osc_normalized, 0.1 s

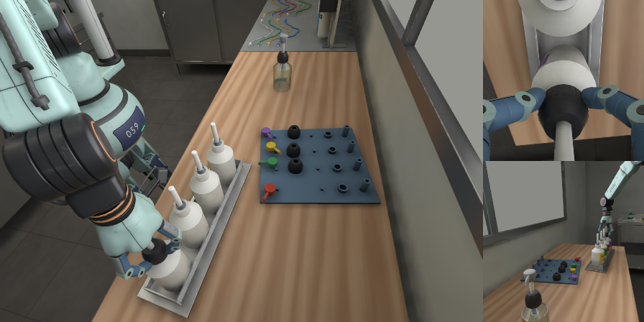R 407 -386 147, -1 0 -100, 79 -62 -1, 35, tips 0 -26 146, 22 13 146, -21 12 146. Base. Camera 642 -504 556, -23 64 -73, 97 23 -10

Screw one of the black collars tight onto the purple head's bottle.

[0.000, -0.003, 0.000, -0.002, -0.001, -0.156, 0.72, 0.000, 0.000, 0.000, 0.000, 0.000, 0.000, 0.000, 0.000, 0.000, 0.000, 0.000, 0.000]
